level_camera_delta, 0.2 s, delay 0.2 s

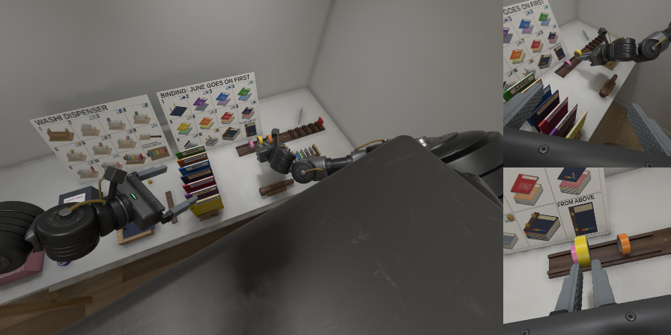R 48 700 506, -28 61 74, 94 0 35, 13. L -187 447 204, 55 53 65, 74 6 -67, 110. Base. Camera 1606, 0 87 49, 100 0 0

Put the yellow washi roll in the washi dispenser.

R608503479501500500487 L500500500 B500500500
